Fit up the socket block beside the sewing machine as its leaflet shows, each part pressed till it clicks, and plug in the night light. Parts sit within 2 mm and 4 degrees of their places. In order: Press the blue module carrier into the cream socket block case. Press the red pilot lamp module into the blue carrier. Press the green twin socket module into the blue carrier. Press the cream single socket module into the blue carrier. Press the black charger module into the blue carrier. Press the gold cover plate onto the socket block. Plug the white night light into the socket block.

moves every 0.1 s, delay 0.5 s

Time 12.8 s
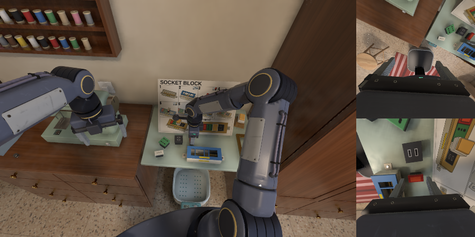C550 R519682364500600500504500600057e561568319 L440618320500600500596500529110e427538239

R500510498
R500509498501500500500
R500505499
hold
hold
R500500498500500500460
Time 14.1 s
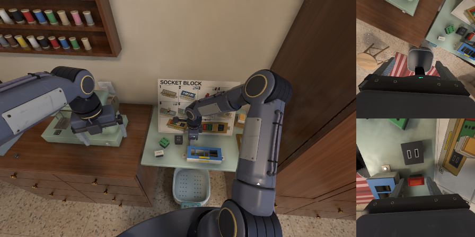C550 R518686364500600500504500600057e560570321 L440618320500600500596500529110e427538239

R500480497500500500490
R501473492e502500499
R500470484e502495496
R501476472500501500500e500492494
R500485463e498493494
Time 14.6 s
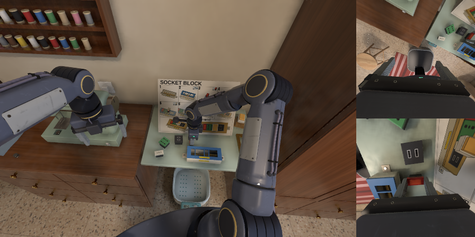C550 R518686364500600500504500600043e560570321 L440618320500600500596500529110e427538239

R500493463500501499500e497497498
R500498468e496501502
R501503479500501500500
R501506488
R500505494
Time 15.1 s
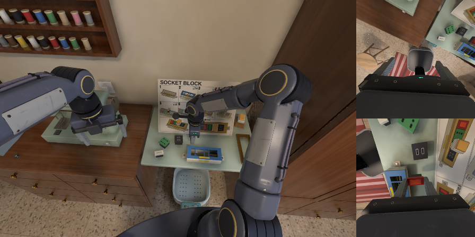C550 R519673357500600500505500600043e563560312 L440619320500600500596500529110e427538239

hold
hold
hold
R500502498
R500504498
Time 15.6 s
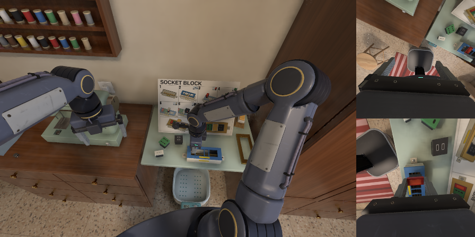C550 R519672344500600500506500600043e564555306 L440618320500600500596500529110e427538240

R500506499500501500500
R500506499
R500505499500500500500
R500505498
R501506498
R500506499
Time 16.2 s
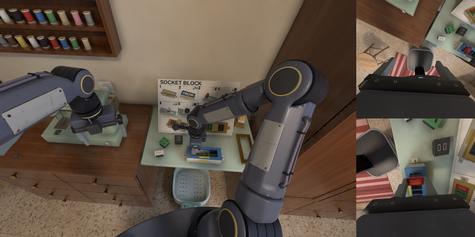C550 R519673343500600500506500600043e563555307 L440618320500600500596500529110e427538239

R500506499
R500506499
R500506498
R500506498
R500506499
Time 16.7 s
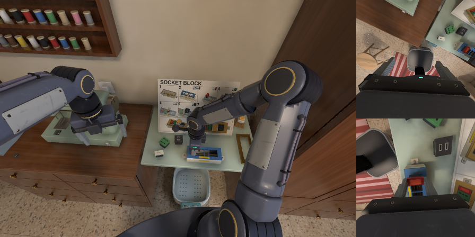C550 R519676343500600500507500600043e563557309 L440618320500600500596500529110e427538239

R500506499
R500506498
R500506498
R500508498
R500511498
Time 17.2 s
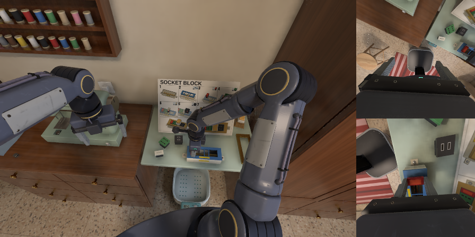C550 R519679343500600500507500600043e561558311 L440618320500600500596500529110e427538239

R500511498
hold
hold
R500507498
R500503498
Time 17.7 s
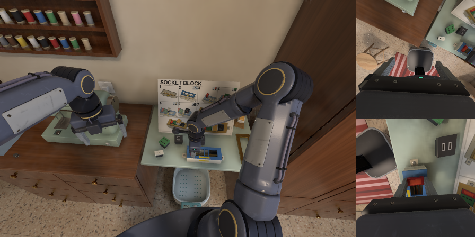C550 R519681344500600500507500600043e561559312 L440618321500600500596500529110e427538240

R500500498
R500499498
R500498498
hold
hold
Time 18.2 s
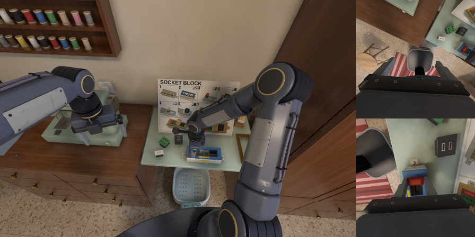C550 R519681344500600500507500600043e561559312 L439619321500600500596500529110e427538240

R500500497
hold
hold
hold
R500501497
hold
hold
hold
R500501497500500500510
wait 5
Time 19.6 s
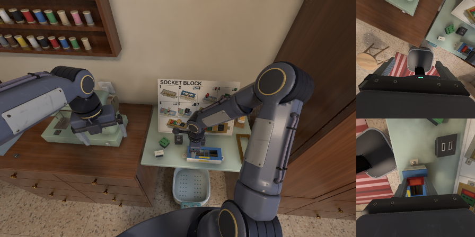C550 R519681343500600500507500600043e561559311 L440618320500600500596500529110e427538239

R500499499
R500491500
R497484501500497500509
R490487504500491500500
R482494508500486500500
R472500512501479500500
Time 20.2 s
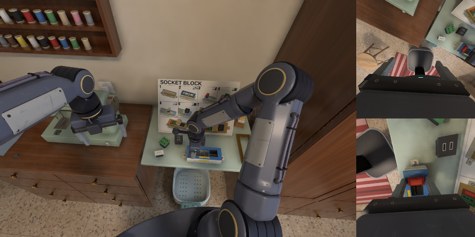C550 R519681343500600500507500600053e561559312 L440618320500600500596500529110e427538239

R464502515501472500500
R461503517500469500500
R459503518500468500500
R460503517501469500500
R461503516501470500500
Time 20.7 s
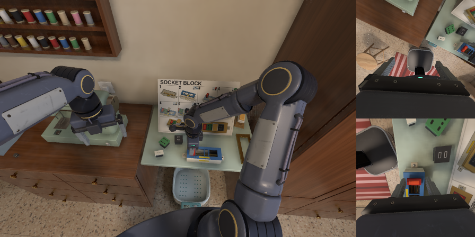C550 R514675345500600499495501600053e561558311 L440618320500600500596500529110e427538240

R470506513501476500500
R479510509501482500500
R488512504500490501500
R494512501500496501500
R499508500501499500500
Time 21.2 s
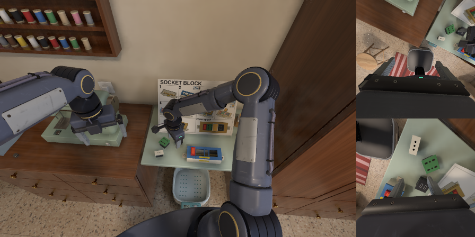C550 R493677355500600500441500581062e551569322 L440618320500600500596500529110e427538239

hold
hold
hold
R499504498500501500500
R499508498500502500500
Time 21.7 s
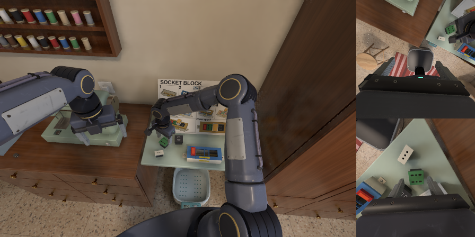C550 R482682360500600499420501560062e543578328 L440618320500600500596500529110e427538239

R500510498
R500509499501500500460
R500506499501500500460
R500502498500500500460
hold
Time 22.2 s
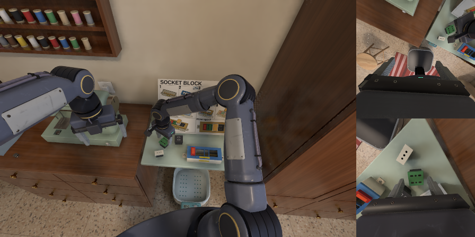C550 R482683360500600500421500561062e543578328 L440618320500600500596500529110e427538239

R501500499500500500460
R501500499501500500490
R500499498501500500490
R501491498500500500490
R503480497500502500500
